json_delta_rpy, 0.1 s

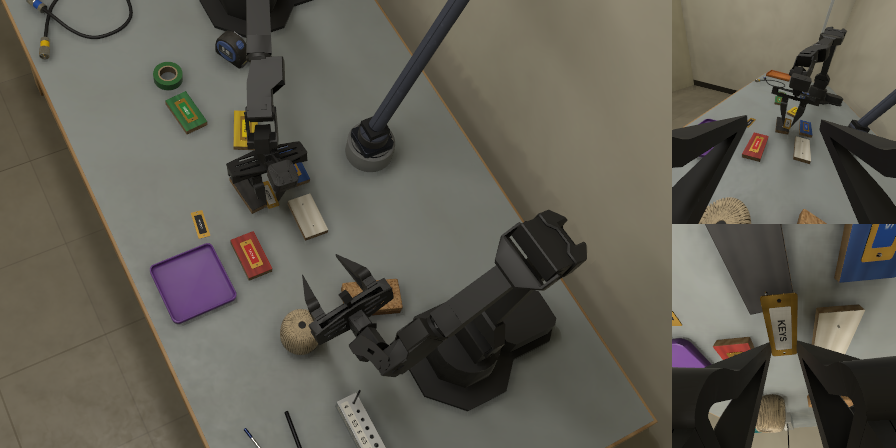R 254 47 64, 2 37 -93, -100 7 0, 23. L 277 282 209, 6 -98 -16, -98 -9 17, 66. Camera 692 787 1603, -30 -36 -88, -88 46 11

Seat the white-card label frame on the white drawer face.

{"right": {"position": {"x": -10.7, "y": 9.0, "z": -1.8}, "rotation": {"roll": 0.0, "pitch": -0.1, "yaw": 0.2}, "grip": 0.31}}
